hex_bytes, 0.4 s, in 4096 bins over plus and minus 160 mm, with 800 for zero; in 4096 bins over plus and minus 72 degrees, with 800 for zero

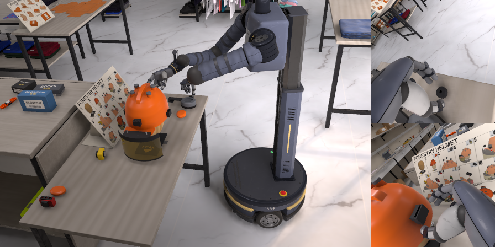R -239 928 1652, -22 40 -89, -97 1 25, 50, tips 15 14 125, 23 80 126, 7 79 125, -10 40 66, -21 39 60. L -71 1123 1891, -3 100 5, 50 5 -86, 40, tips 15 -20 125, 24 -75 126, 6 -75 126, -10 -40 66, -21 -39 60. Base. Camera 1163, -5 58 81, 100 9 0

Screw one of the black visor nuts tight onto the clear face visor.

8008008008008008007A180080080080080080080080080080080080080080080080380790F7FD80380195C800800800800800800800800800800800800800800800800800800
